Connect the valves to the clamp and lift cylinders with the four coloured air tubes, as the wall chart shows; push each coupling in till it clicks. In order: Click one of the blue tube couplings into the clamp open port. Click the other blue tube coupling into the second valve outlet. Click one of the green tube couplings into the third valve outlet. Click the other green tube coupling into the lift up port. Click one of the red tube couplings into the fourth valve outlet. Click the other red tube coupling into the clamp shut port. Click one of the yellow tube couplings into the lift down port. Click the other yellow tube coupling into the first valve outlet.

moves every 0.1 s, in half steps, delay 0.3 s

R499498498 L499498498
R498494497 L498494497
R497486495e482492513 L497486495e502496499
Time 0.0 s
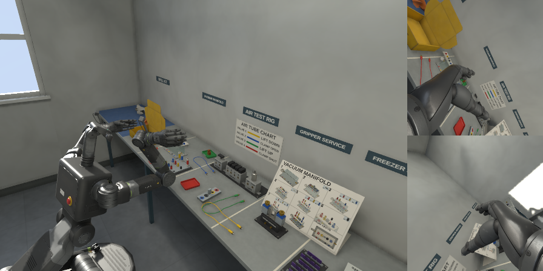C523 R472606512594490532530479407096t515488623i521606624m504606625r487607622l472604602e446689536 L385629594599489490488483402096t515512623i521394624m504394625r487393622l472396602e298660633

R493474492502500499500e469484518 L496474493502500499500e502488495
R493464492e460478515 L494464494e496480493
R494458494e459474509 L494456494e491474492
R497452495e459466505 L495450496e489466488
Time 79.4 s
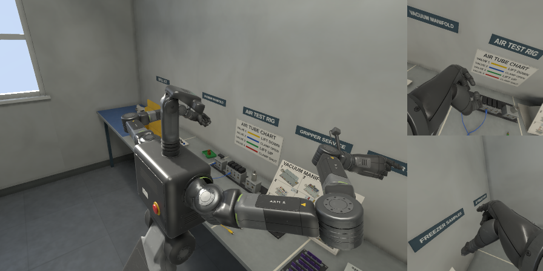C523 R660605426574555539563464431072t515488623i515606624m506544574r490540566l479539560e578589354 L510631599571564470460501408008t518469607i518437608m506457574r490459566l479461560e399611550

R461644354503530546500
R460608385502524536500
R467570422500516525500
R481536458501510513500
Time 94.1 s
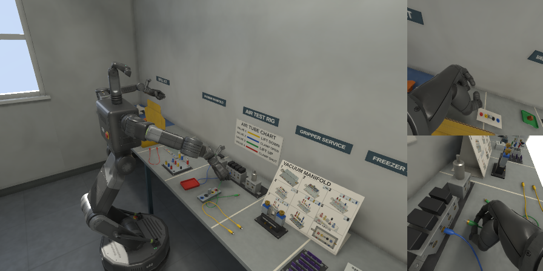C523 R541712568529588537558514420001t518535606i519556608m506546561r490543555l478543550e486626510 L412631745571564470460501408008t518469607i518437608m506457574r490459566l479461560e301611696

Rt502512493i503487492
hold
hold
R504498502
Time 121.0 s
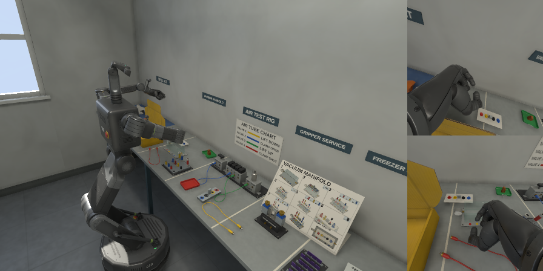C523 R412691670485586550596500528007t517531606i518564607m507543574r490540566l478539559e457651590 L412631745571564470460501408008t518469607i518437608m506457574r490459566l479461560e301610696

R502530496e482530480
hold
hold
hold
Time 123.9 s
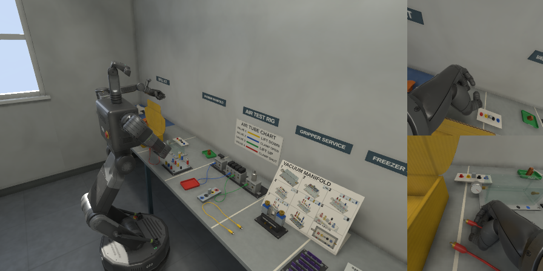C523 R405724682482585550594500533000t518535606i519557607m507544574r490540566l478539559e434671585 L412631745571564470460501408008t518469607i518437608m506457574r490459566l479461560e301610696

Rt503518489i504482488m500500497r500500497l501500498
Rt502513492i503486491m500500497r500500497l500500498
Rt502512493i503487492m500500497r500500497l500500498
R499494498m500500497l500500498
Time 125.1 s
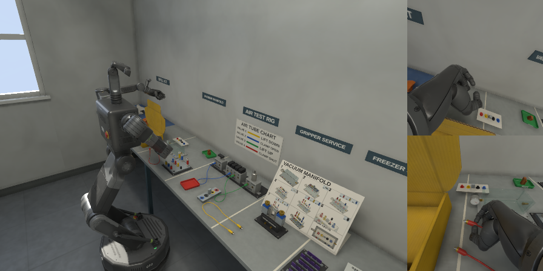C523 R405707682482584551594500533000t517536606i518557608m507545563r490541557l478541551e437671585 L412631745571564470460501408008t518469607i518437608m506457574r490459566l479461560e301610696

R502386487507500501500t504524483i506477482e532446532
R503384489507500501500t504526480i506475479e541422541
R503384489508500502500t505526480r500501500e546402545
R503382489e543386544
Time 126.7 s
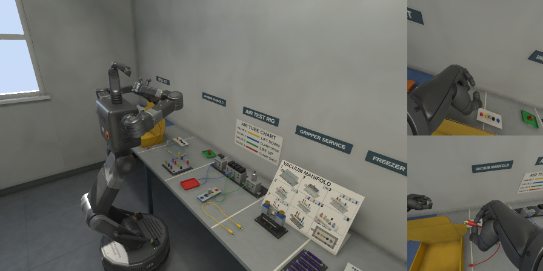C523 R406615676486576564597499523001t517535606i519556608m507546562r490544555l478542550e456592601 L412631745571564470460501408008t518469607i518437608m506457574r490459566l479461560e301611696

R513386486502508499500e455390440
R526392476502510499500e461402430
R547406462503510501500e479414418
R567426448503510501500e496432408
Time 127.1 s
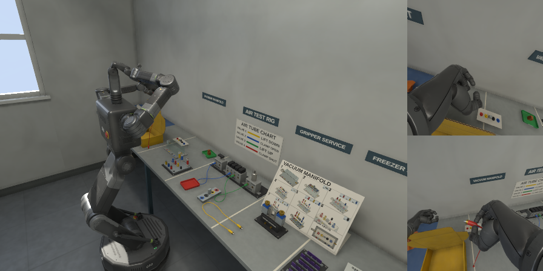C523 R407592676488575565598499518000t517535606i519556608m507545562r490543555l478542551e449566592 L412631745571564470460501408008t518469607i518437608m506457574r490459566l479461560e301610696

R582450438503510501500e523460414
R591470433500508500500e543486425
R595478433500508500500e555502430
R596482434500508500500e556508432
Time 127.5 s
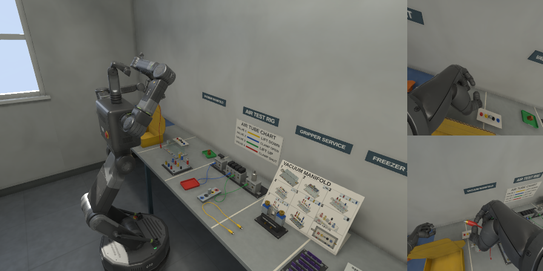C523 R417574668493574567599499511000t517535606i519556608m507545562r490543555l478542551e445548575 L412631745571564470460501408008t518469607i518437608m506457574r490459566l479461560e301610696

R594484435502510499500e550512430
R592482434502510499500e546514431
R592482432500508500500e544520427
R594480431500508500500e541522426
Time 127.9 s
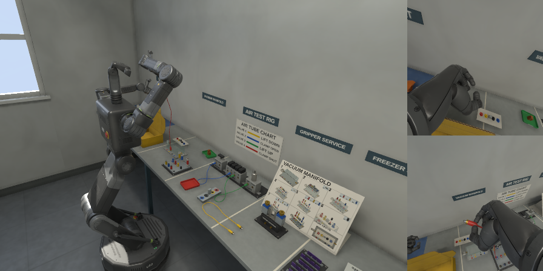C523 R435570655497573568600499506000t517535606i519556608m507545562r490543555l478542551e456547559 L412631745571564470460501408008t518469607i518437608m506457574r490459566l479461560e301610696

R592482432500508500500e536524429
R593482434503510501500e531526432
R593482434503510501500e527528434
R593482434500508500500e524530436
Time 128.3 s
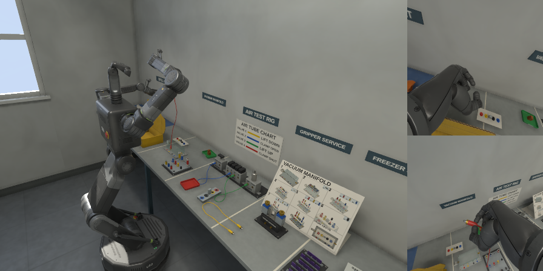C523 R454566642501573569600499500000t517535606i519556608m507545562r490543555l478542551e465551544 L412631745571564470460501408008t518469607i518437608m506457574r490459566l479461560e301610696

R591480433500508500500e520530438
R592482432502508499500e517532440
R594482431502510499500e514532444
R592482432502510499500e511530450
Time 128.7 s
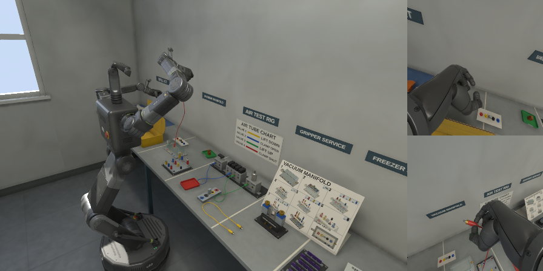C523 R473563629504572569600500494000t517535606i519556608m507545562r490543555l478542551e471557530 L412631745571564470460501408008t518469607i518437608m506457574r490459566l479461560e301610696

R583482439500508500500e507526459
R572486448501506502500e505520468
R555488460501506502500
R539490471502504499500
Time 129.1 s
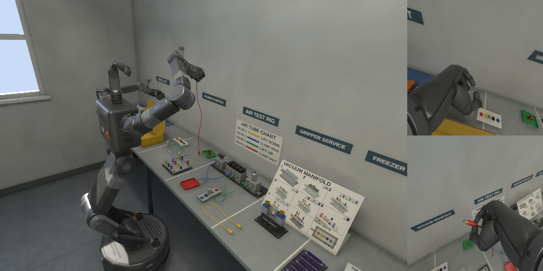C523 R491560615509571570599499488000t517535606i519556608m507545562r490543555l478542551e474564518 L412631745571564470460501408008t518469607i518437608m506457574r490459566l479461560e301610696

R521494484
hold
hold
hold
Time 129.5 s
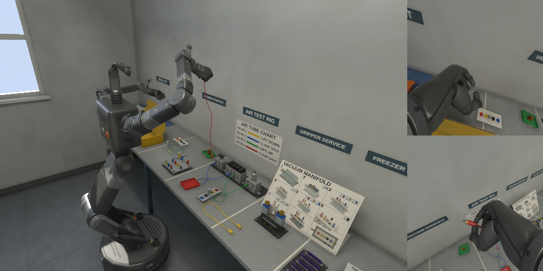C523 R501558608511571570599500485000t517535606i519556608m507545562r490543555l478542551e475567513 L412631745571564470460501408008t518469607i518437608m506457574r490459566l479461560e301610696

hold
hold
R501500497
hold
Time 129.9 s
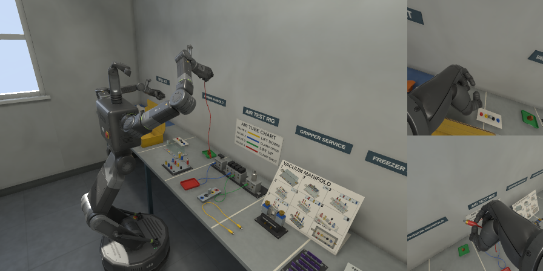C523 R502558608511571570599500485000t517535606i519556608m507545562r490543555l478542551e475568512 L412631745571564470460501408008t518469607i518437608m506457574r490459566l479461560e301610696

hold
hold
hold
hold
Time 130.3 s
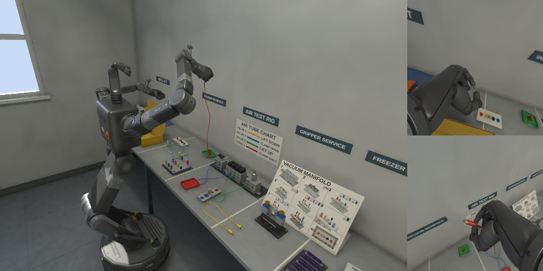C523 R502558608511571570599500485000t517535606i519556608m507545562r490543555l478542551e475568512 L412631745571564470460501408008t518469607i518437608m506457574r490459566l479461560e301610696

hold
hold
hold
hold
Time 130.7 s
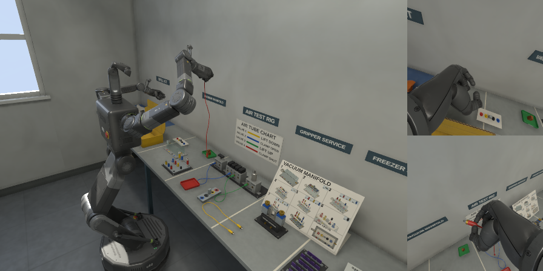C523 R502558608511571570599500485000t517535606i519556608m507545562r490543555l478542551e475568512 L412631745571564470460501408008t518469607i518437608m506457574r490459566l479461560e301610696

hold
hold
hold
hold
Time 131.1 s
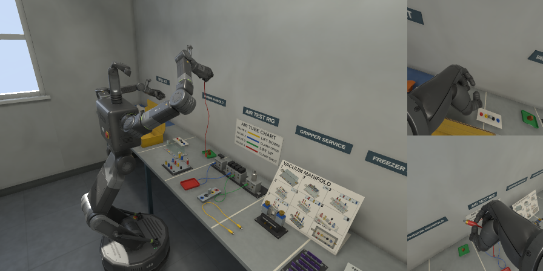C523 R502558608511571570599500485000t517535606i519556608m507545562r490543555l478542551e475568512 L412631745571564470460501408008t518469607i518437608m506457574r490459566l479461560e301610696

hold
hold
hold
hold
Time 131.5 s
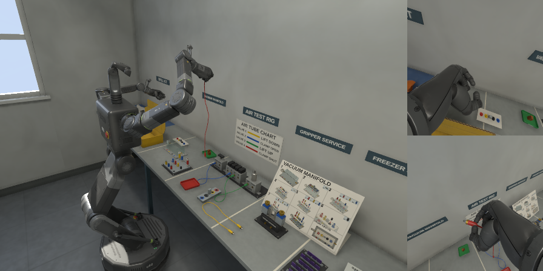C523 R502558608511571570599500485000t517535606i519556608m507545562r490543555l478542551e475568512 L412631745571564470460501408008t518469607i518437608m506457574r490459566l479461560e301610696

hold
hold
hold
hold
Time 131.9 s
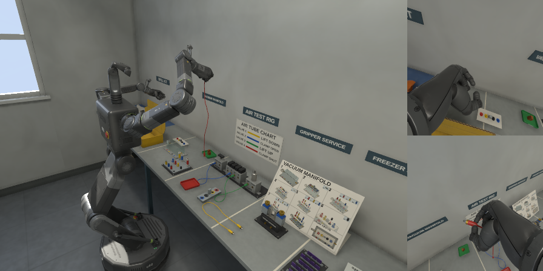C523 R502558608511571570599500485000t517535606i519556608m507545562r490543555l478542551e475568512 L412631745571564470460501408008t518469607i518437608m506457574r490459566l479461560e301610696

hold
hold
hold
hold
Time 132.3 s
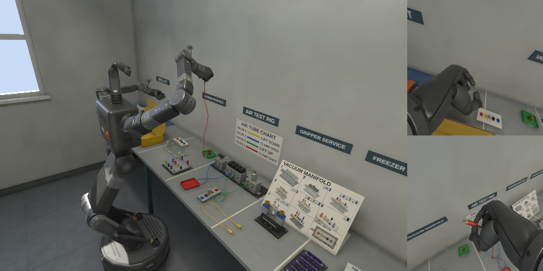C523 R502558608511571570599500485000t517535606i519556608m507545562r490543555l478542551e475568512 L412631745571564470460501408008t518469607i518437608m506457574r490459566l479461560e301610696

hold
hold
hold
hold
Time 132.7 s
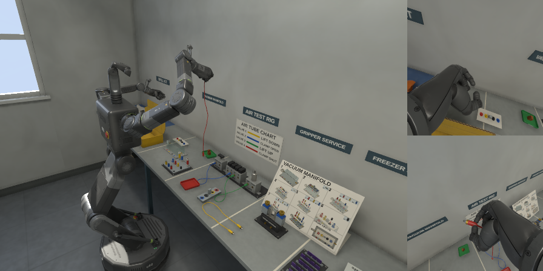C523 R502558608511571570599500485000t517535606i519556608m507545562r490543555l478542551e475568512 L412631745571564470460501408008t518469607i518437608m506457574r490459566l479461560e301610696

hold
hold
hold
hold
